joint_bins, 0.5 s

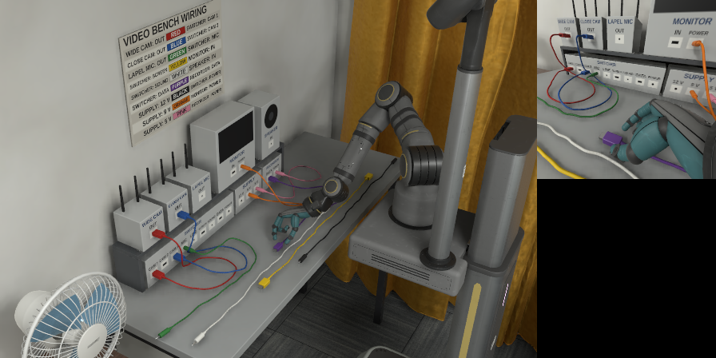R joints 54 68 47 135 -17 -29 -8, 406 147 26, -1 64 -76, 100 1 0, 16, tips 12 20 104, 13 59 105, 6 37 62. Torso joints 591. Base. Camera -390 1476 1174, 46 -72 -52, -85 -53 0

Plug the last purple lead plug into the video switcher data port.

121 137 123 122 126 123 126 49 128 128 128 128 128 128 128 128 128 128 128 128 128
